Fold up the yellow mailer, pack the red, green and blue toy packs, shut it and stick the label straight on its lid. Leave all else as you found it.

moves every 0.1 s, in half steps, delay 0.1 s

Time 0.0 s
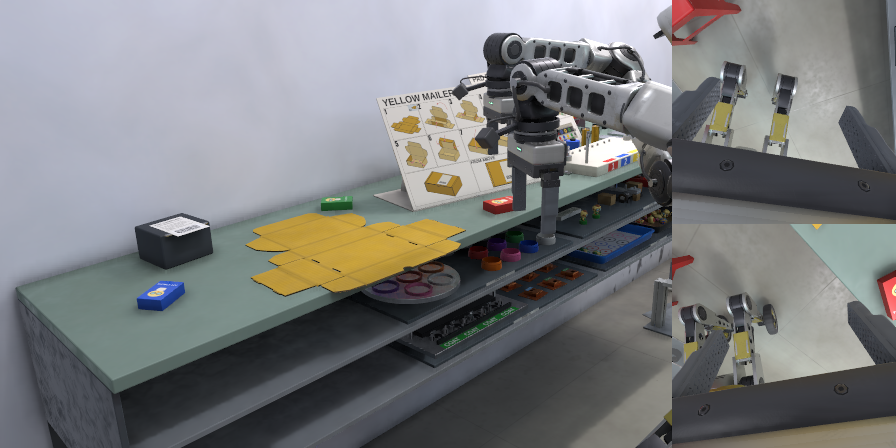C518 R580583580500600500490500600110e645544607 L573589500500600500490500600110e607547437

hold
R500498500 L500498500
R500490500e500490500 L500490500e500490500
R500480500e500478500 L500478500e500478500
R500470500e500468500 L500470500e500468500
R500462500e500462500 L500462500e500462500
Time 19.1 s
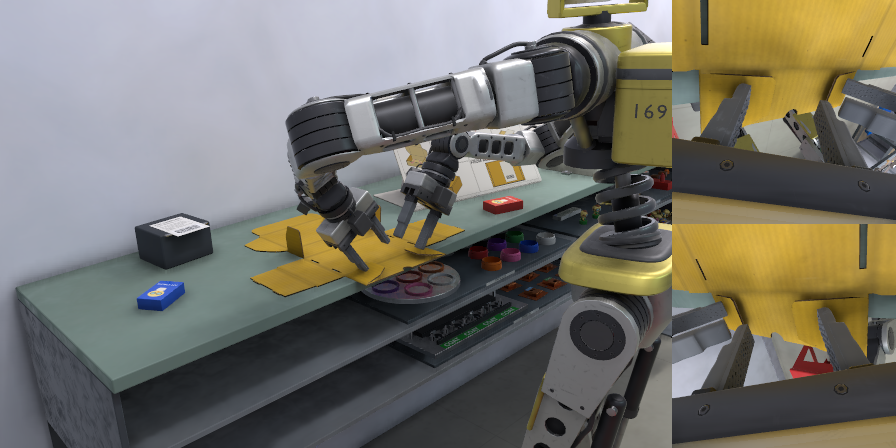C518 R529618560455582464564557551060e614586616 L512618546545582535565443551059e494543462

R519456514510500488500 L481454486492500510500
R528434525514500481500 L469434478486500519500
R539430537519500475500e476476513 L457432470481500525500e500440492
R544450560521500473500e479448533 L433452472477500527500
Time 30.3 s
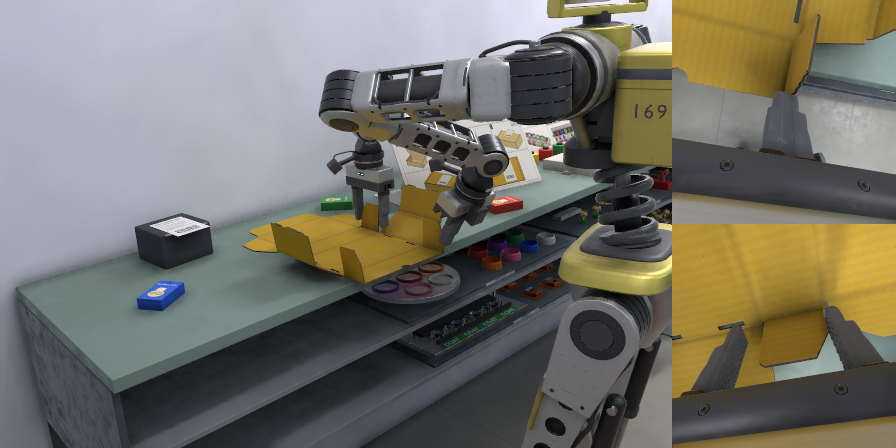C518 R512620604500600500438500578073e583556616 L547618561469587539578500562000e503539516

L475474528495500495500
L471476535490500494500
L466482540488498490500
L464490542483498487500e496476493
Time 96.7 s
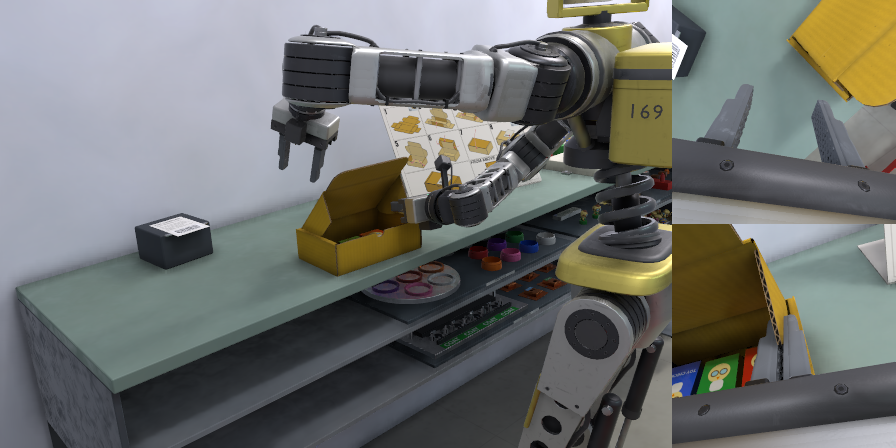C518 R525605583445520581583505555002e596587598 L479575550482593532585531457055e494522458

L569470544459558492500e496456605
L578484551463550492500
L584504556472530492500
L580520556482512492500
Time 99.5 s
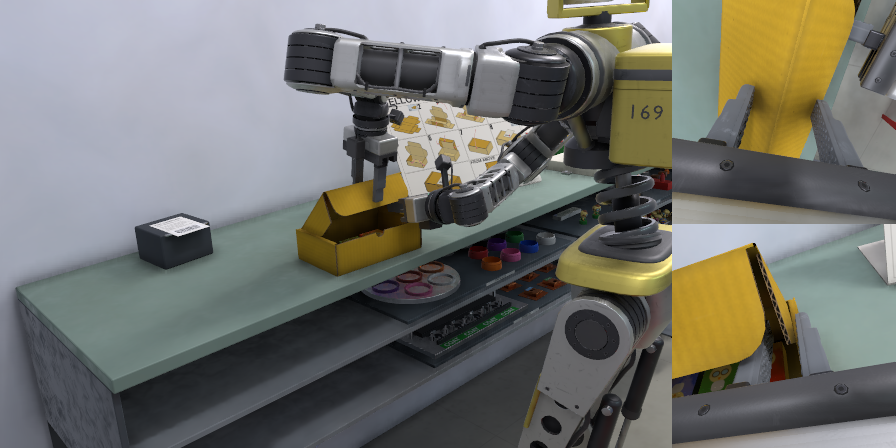C518 R525605583445519581583505555022e596588597 L510593566491599513559516421053e492522493

R514498481500490500500e526518496
R522494471500488498500e531524493
R535492464498478492500e546526502
R546492468497470484500e565524517
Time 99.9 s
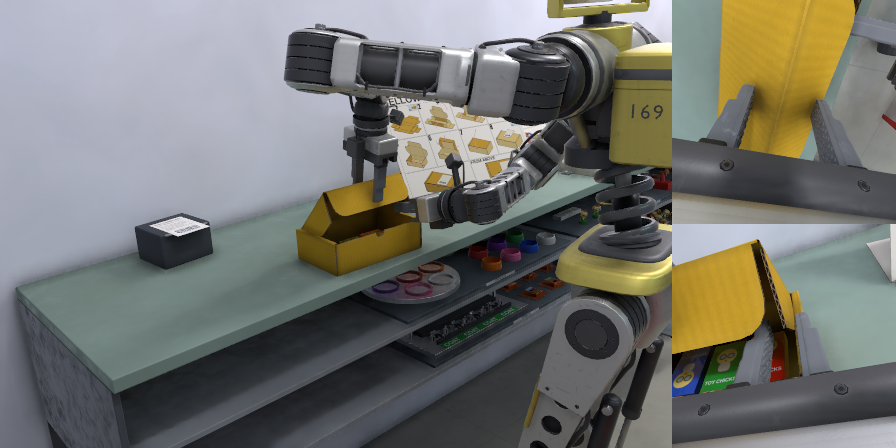C518 R529604578438521576578504563022e601591597 L510594566491599513559516421053e492522493

R549496498494462471500e580506548
R545502527491456459500e581474583
R537504547489454451500e573446603
R527504558489456451500e563424603
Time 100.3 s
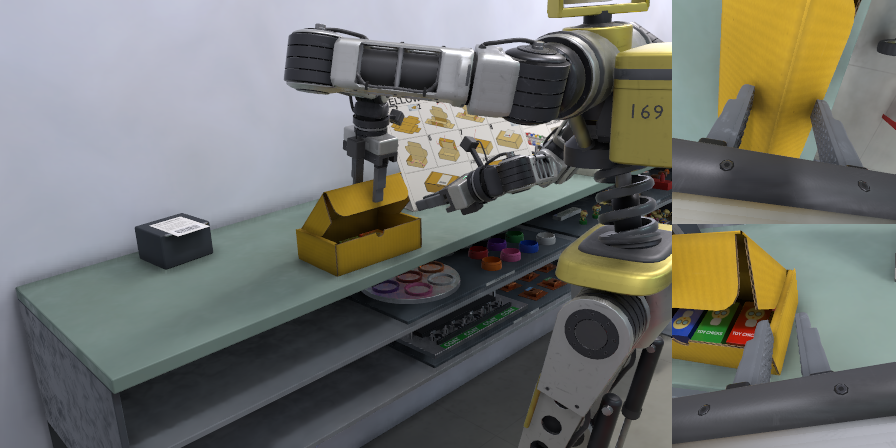C518 R539603579426542553555492583022e617592607 L510594566491599513559516421053e492522493

R502506575489462451500
R479506592489468451478
R463508596492468453500
R453510588491464457500
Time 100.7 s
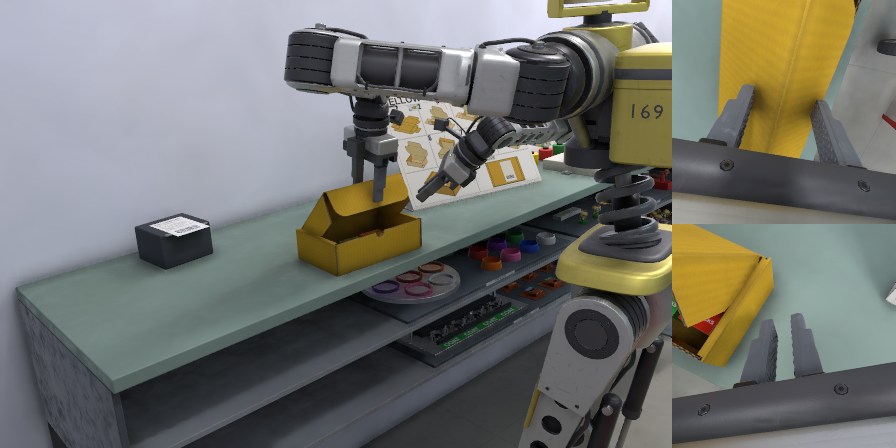C518 R538604597435570529525483595000e627574627 L510594566491599513559516421053e492522493

R442514562491452467500
R432520535491440479500
R425526512492432490500
R421526494489432496500
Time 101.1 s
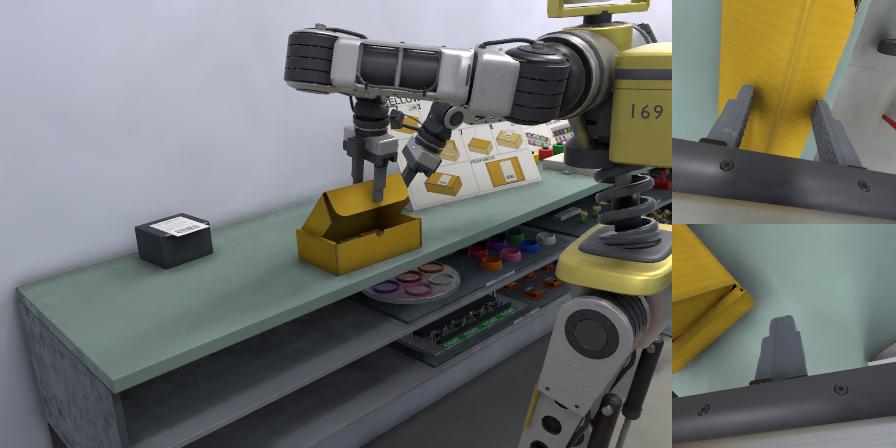C518 R524607609445584502484487598000e623562633 L510594566491599513559516421053e492522493

R417526475487438499500
R415526457486448501500
R418522440484464501500
R426518430484478499500 L498504500498500500503
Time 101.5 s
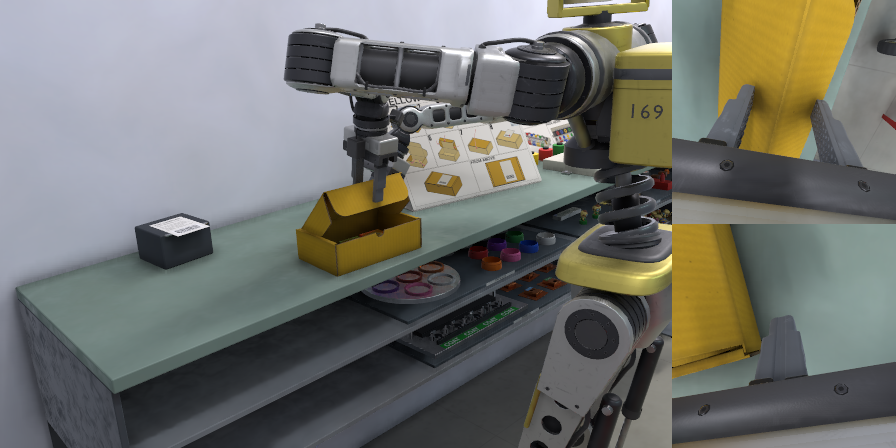C518 R506612603451582471445496583000e607562627 L510594566491599513559516421053e492522493

R439516425483486498500
R457514432483488496500 L498504500500500500500
R481508451487490495500
R502502473491492496500 L497504503500500498500
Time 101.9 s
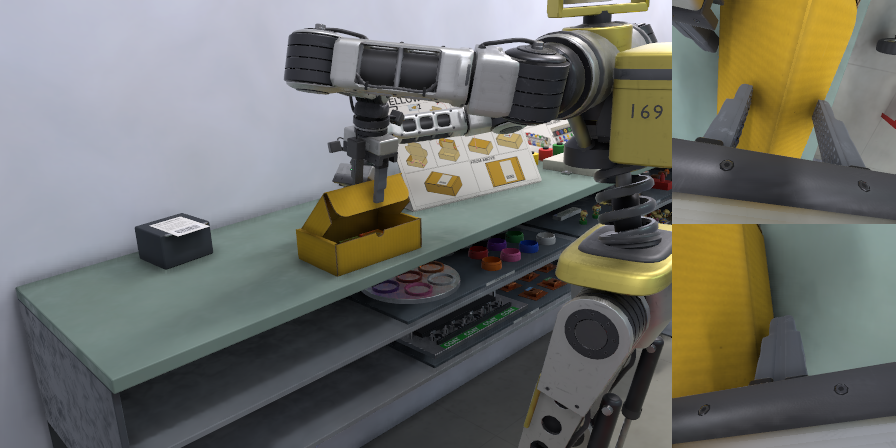C518 R494615588457579456436508576000e591565615 L510594566491599513559516421056e492522493

R508500490 L491516508490500494500
R503500497 L488530513486500491500
L491530508
L498524498505500503497e500504500
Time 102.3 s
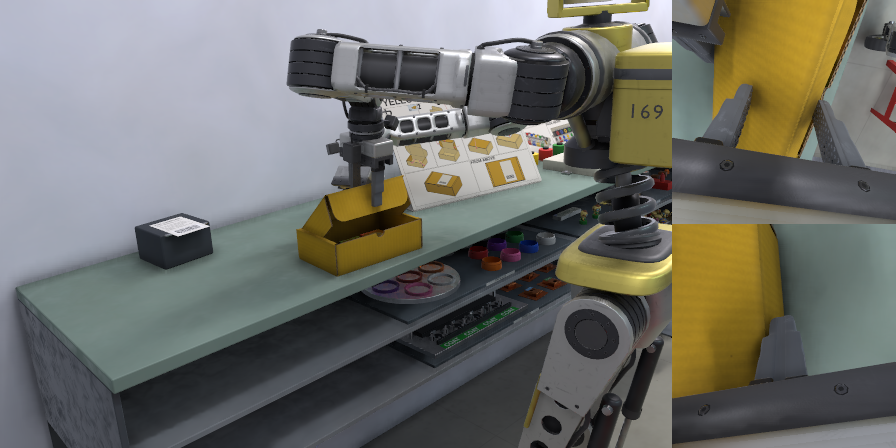C518 R495615586459578453434511575000e589565614 L509597567496600506559507420057e492524496

Re499494504 L501528494517500513500
L502532491522500518500
L504534491522498516500
L504532491515498511500
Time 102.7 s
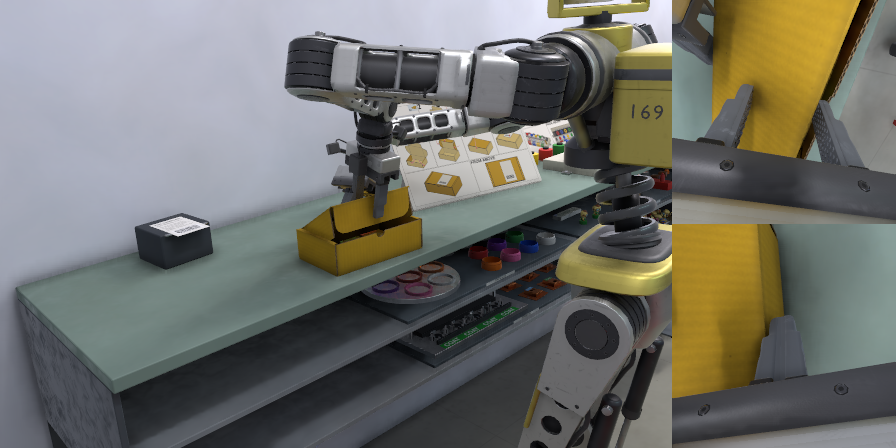C518 R495615586459578453434511575000e589565614 L510602566486597519557524422055e492524493

L503526493495500497500
L503518493476500483519
L501516494468500476500
L501518496471500478523
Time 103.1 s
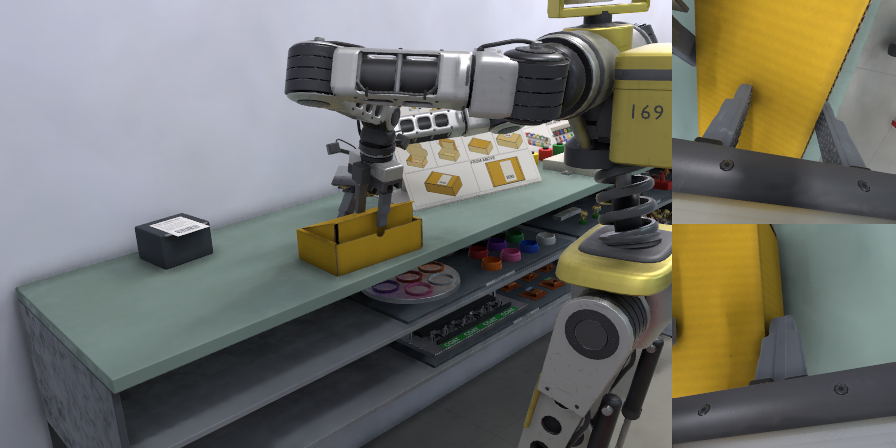C518 R495615586459578453434511575000e589565614 L511606564490599513558517421072e492526493

L502514498476500483500
L502512500481500486500
L500512500485500489500
L498512502488500490500
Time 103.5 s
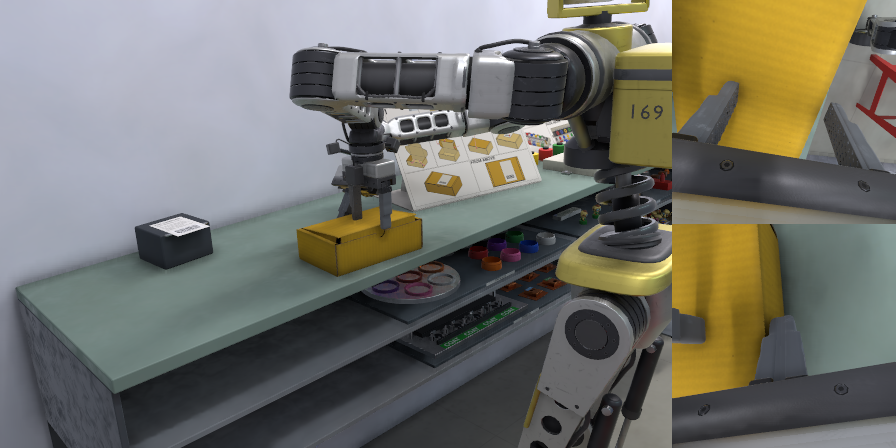C518 R495615586459578453434511575000e589565614 L511608564502600497559497420080e493529499

L498510502
L498508502
L498508502
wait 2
R505482513 L492480502500500500500e499484494
